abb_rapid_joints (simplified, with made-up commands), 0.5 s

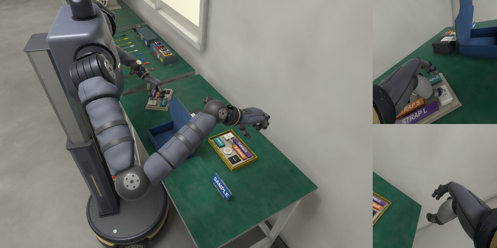R joints 18 57 -16 116 36 -53 18, 578 -331 1133, 41 -8 -91, 89 27 38, 48, tips 15 15 125, 23 78 125, 6 78 126, -10 40 66, -21 39 60. L joints -42 54 -6 106 123 -22 -71, 277 280 862, 3 -44 -90, -89 41 -23, 39, tips 15 -20 124, 24 -74 126, 7 -74 126, -10 -40 66, -22 -39 60. Torso joints 859. Base. Camera 205 -879 1753, 15 70 -69, 98 -21 1
T_ROB_R: MoveAbsJ [18.0,57.1,-16.0,115.8,35.5,-52.9,18.4], v10, fine, tool0;
T_ROB_R: g_MoveTo 48.3;
T_ROB_R: Set_thumb [14.9,15.0,124.6];
T_ROB_R: Set_index [23.3,78.3,125.1];
T_ROB_R: Set_middle [6.4,78.4,125.7];
T_ROB_R: Set_ring [-9.8,40.0,65.9];
T_ROB_R: Set_little [-21.1,38.9,59.5];
T_ROB_L: MoveAbsJ [-42.2,53.8,-5.8,105.6,123.0,-22.2,-70.9], v10, fine, tool0;
T_ROB_L: g_MoveTo 39.2;
T_ROB_L: Set_thumb [15.2,-19.8,124.3];
T_ROB_L: Set_index [23.6,-74.0,125.6];
T_ROB_L: Set_middle [6.5,-73.9,125.5];
T_ROB_L: Set_ring [-9.6,-40.0,66.0];
T_ROB_L: Set_little [-21.6,-39.4,59.7];
Set_torso [859.3];
Set_base [0.0,0.0,0.0];

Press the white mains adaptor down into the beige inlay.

T_ROB_R: MoveAbsJ [18.0,57.0,-16.0,115.9,35.4,-52.9,18.5], v10, fine, tool0;
T_ROB_R: g_MoveTo 48.8;
T_ROB_R: Set_thumb [14.8,14.5,123.8];
T_ROB_R: Set_index [23.3,78.5,125.1];
T_ROB_R: Set_middle [6.4,78.3,125.7];
T_ROB_R: Set_ring [-9.9,40.2,65.5];
T_ROB_R: Set_little [-20.8,38.9,59.5];
T_ROB_L: MoveAbsJ [-41.0,51.2,-5.8,103.3,122.8,-24.3,-73.3], v30, fine, tool0;
T_ROB_L: g_MoveTo 39.5;
T_ROB_L: Set_thumb [15.0,-19.9,124.8];
T_ROB_L: Set_index [23.5,-73.6,125.5];
T_ROB_L: Set_middle [6.6,-73.9,125.6];
T_ROB_L: Set_ring [-9.7,-40.5,65.7];
T_ROB_L: Set_little [-21.4,-39.4,59.8];
Set_base [0.1,0.0,0.0];
